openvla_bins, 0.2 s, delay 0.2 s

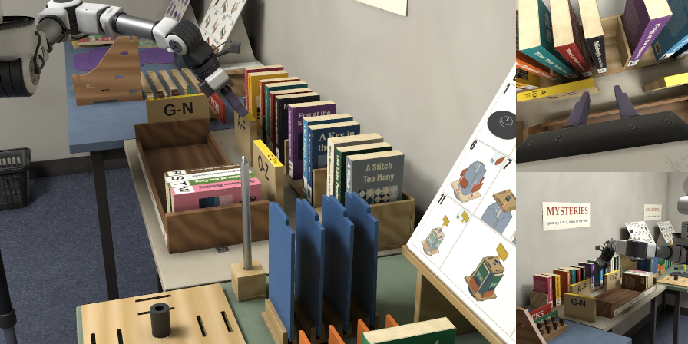R -45 -156 1687, 57 71 40, 26 31 -92, 43. Base. Camera 630, -2 -93 -37

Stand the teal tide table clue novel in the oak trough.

131 116 150 137 137 103 99 128 128 128
